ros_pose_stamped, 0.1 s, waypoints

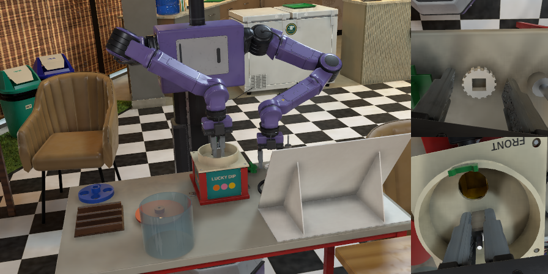R 461 -27 147, 0 0 -100, 1 100 0, 16. L 333 199 15, 0 0 -100, 21 98 0, 61. Base. Camera 1896 -327 770, -92 17 -36, 20 98 -5
right_pose: {position: {x: 0.4611, y: -0.0268, z: 0.1473}, orientation: {x: 0.005, y: 1.000, z: 0.000, w: 0.001}}
right_gripper: {position: 0.0157}
left_pose: {position: {x: 0.3333, y: 0.1991, z: 0.0152}, orientation: {x: -0.105, y: -0.994, z: 0.000, w: 0.001}}
left_gripper: {position: 0.0607}
base: {forward: 0.0000, left: 0.0000, turn_left: 0.000}

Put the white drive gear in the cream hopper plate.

right_pose: {position: {x: 0.4606, y: -0.0266, z: 0.1423}, orientation: {x: 0.003, y: 1.000, z: -0.001, w: 0.001}}
right_gripper: {position: 0.0000}
left_pose: {position: {x: 0.3328, y: 0.1988, z: 0.0147}, orientation: {x: -0.103, y: -0.995, z: 0.000, w: -0.002}}
